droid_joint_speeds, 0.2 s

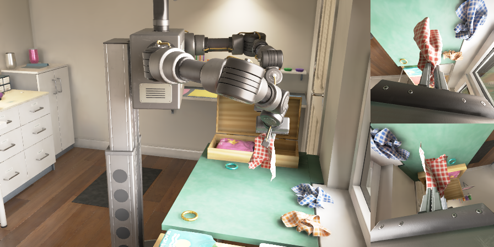R joints 94 56 -117 119 -22 8 70, 472 -169 281, 13 74 -65, -99 16 -1, 2. L joints 93 5 -99 93 -56 8 62, 472 -88 275, -9 -42 -90, 88 -46 13, 11. Torso joints 802. Base. Camera 208 -1473 742, -4 95 -31, 100 4 1

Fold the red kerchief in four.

[0.48, -0.10, 0.02, 0.04, -0.62, 0.24, 0.16, 0.97, -0.25, 0.19, 0.12, 0.06, 0.24, -0.08, 0.09, 0.94, 0.000, 0.000, 0.000, 0.00]
